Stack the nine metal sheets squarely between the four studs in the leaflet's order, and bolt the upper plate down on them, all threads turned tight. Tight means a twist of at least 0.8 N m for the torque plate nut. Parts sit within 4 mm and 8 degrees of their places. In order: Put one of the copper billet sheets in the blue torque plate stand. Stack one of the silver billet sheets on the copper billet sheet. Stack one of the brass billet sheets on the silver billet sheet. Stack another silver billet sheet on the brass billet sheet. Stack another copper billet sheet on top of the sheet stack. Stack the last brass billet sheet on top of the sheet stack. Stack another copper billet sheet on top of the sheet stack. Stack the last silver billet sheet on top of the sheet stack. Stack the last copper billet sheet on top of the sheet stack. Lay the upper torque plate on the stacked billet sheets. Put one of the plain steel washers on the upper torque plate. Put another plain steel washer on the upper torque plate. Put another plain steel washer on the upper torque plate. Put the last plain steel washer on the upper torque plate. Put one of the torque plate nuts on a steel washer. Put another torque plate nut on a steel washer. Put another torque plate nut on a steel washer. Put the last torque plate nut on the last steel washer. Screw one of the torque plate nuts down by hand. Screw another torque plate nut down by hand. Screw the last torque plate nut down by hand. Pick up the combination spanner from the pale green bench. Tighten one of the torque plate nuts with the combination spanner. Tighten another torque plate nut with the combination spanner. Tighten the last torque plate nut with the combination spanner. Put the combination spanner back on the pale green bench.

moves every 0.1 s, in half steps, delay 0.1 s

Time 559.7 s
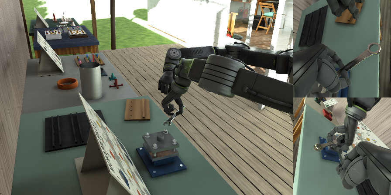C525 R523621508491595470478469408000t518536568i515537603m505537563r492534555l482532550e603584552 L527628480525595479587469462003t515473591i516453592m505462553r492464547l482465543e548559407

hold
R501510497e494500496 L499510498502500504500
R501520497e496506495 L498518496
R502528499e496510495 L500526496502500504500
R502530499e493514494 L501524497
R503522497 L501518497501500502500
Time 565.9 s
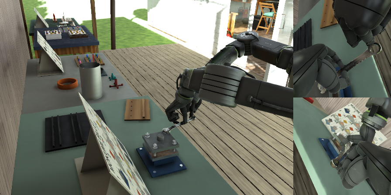C525 R544631487479595476442468425000t518537568i515539604m505537563r492534555l482532550e620574561 L531633472515595471568469433003t515473591i516453592m505462553r492464547l482465543e545561396

hold
Ri498507502
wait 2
R494500501502490499500 L499498498502498499500
R484500509502482499500i499505501 L497498499502494499500
R477500517502474499500 L496498502500490500500
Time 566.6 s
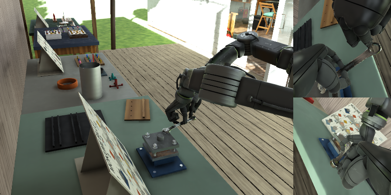C525 R544632487480595476443468424000t518537568i514542605m505537563r492534555l482532550e620575561 L531633472516595472568469433003t515473591i516453592m505462553r492464547l482465543e545561396

R473498519501472502500 L496498502500488500500
R475498518500476500500i500498500 L496498502501490502500
R482498513498482501500i501493498 L496498500501492502500
R490498507i501494498
R496498500501494502500i500498499
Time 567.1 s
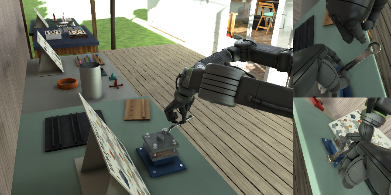C525 R539632491484595473456468416000t518537568i514541605m505537563r492534555l482532550e617582560 L530633473517595473572469438003t516473591i516453592m505462553r492464547l482465543e545561397

R499498498i500499500
Ri500499500
R501498497500500500500i500499500
R501498497i500501500
hold
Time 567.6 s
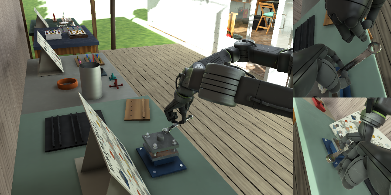C525 R539631491484595473458469415000t518537568i515539604m505537563r492534555l482532550e617583560 L530633473517595473573470439003t516473591i516453592m505462553r492464547l482465543e545561398

hold
R512488512 L503498501
R523478527i500501500 L505498506
R533468542 L510498513
R539464551i500501500 L515494517
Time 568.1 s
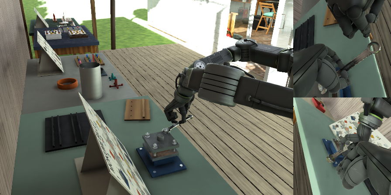C525 R541629494484595473458469415000t518537568i515538604m505537563r492534555l482532550e619583561 L530633473517595473573469439003t515473590i516453592m505462553r492464547l482465543e545561398

R541462556i500501500 L515484517e506490522
R541460556 L512474517
R538464549i500501500 L509476509
R532468540
R521480526i500501500 Lt501494497
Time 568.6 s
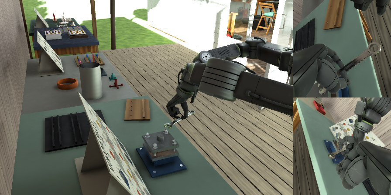C525 R548622505484595473458468415000t518537568i515537604m505537563r492534555l482532550e631581564 L532630477517595473573470439003t515473590i516453592m505462553r492464547l482465543e546559401

R512488512
hold
Ri500501500
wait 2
L500480491500506500500
L500466480500514500500
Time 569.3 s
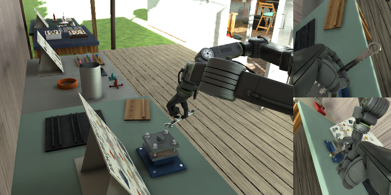C525 R550620508484595473458468415000t518536568i515537603m505537563r492534555l482532550e634580565 L533630477517595473573469439003t515473591i516453592m505462553r492464547l482465543e546559401

L498462461500526500500
R501498493 L497472446500538500500
R504498474503498503500e491492500 L499484435501544497500
R505500449505496506500e484490499 L497492431501548497500
R508500417510494513500e472488495 L496498429499550498500
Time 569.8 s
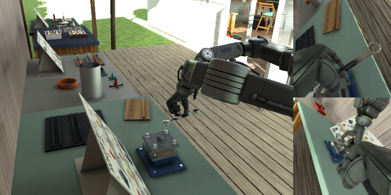C525 R550620507484595473458469415000t518536568i515537603m505537563r492534555l482532550e634580565 L532624470512595471560470426003t515473591i516453592m505462553r492464547l482465543e546557391

R511500394514490516500e457486489 L496500429499550498500
R513500375515488519500e442480485 L497500431500550500500
R512498369515488519500e428472478 L496498429499548498500
R514498364515488519500e415462468 L496498429500550500500
R514498364515488519500 L498498428501550497500
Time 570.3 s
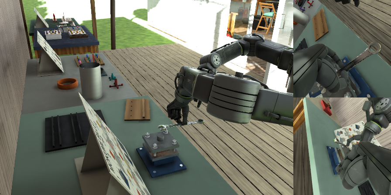C525 R552621487476595481467473410000t518536568i515537603m505537563r492534555l482532550e625576563 L530624455501595468530469410003t515473591i516453592m505462553r492464547l482465543e546560375

R516500363515486519500 L498498428501550497500e514516434
R514500364516486521500 L499498430499550498500
R514502364516488521500 L497498431500550500500t502494497
R515500365516488521500 L497500431500550500500
R514500368514488520500 L497502431500548500500
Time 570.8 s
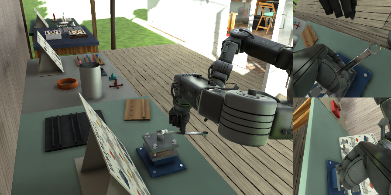C525 R554621459464593490479481404000t518536568i515537603m505537563r492534555l482532550e604569552 L529624441491595470496470405003t515473591i516453592m505462553r492464547l482465543e549563361

R513500375513490518500 L497506435499546498500
R512500396512492517500 L499514445499538498500
R510500421508494514500 L500520461499528498500
R505498454 L501518478500516500500
hold
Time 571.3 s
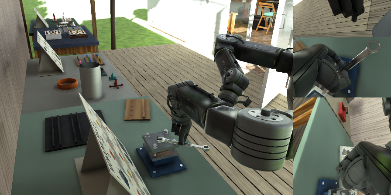C525 R556621435454588496488489401000t518536568i515537603m505537563r492534555l482532550e586572534 L528626428483595475467470410003t516473591i516453592m505462553r492464547l482465543e553568352

hold
R503500501 L503498501498500501500
hold
hold
R503510501 L502508504502502504500
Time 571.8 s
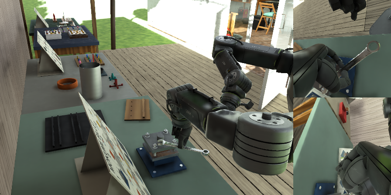C525 R556621433452588496489489401000t518536568i515537603m505537563r492534555l482532550e584573531 L528628427482595475465470412003t516473591i516453592m505462553r492464547l482465543e553569351

R503520501 L500518504503506507500
R503530501 L502524504e497506503
R503530501 L501524502501504506500
R503522501 L503516501
hold
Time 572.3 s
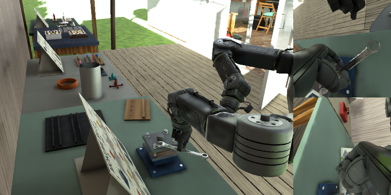C525 R556625433452588496489489401000t518536568i515537603m505537563r492534555l482532550e583576531 L528631428478595476463470412003t516473591i516453592m505462553r492464547l482465543e553570351

hold
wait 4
R502498504 L502498504
L503498505
hold
hold
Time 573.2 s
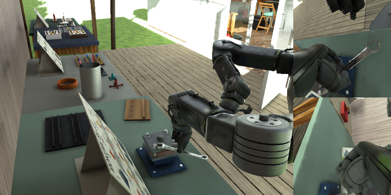C525 R556627433452588496489489401000t518536568i515537603m505537563r492534555l482532550e583578531 L528633428477594476463469412003t516473591i516453592m505462553r492464547l482465543e553570351

L503498501
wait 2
R494502501 L502498499
R486506502 L502498499498500501500
R478508501
R477510502 L500498500
